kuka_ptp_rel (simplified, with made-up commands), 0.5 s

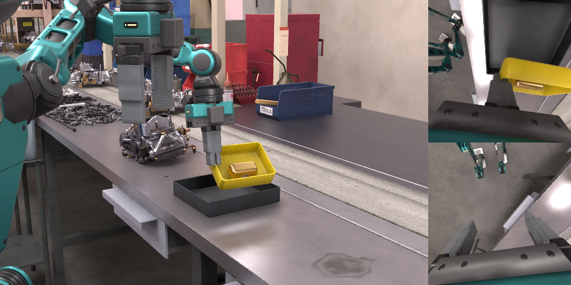R joints 124 5 -86 87 -56 98 -95, 343 54 307, 0 0 -100, 0 100 0, 94. L joints 25 116 -41 110 119 -63 -55, 315 483 113, 12 -16 -98, 79 61 0, 2. Torso joints 124. Camera 609 -613 437, -25 94 -24, 97 26 -1

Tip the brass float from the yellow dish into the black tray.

R: PTP_REL {A1 0.10, A2 -0.01, A3 0.08, A4 -0.16, A5 0.09, A6 0.15, A7 -0.07}
L: PTP_REL {A1 -3.32, A2 6.53, A3 -5.80, A4 0.82, A5 -8.57, A6 -0.05, A7 -4.34}
L: GRIP(0.2)
SET_torso({t1 -1.3})
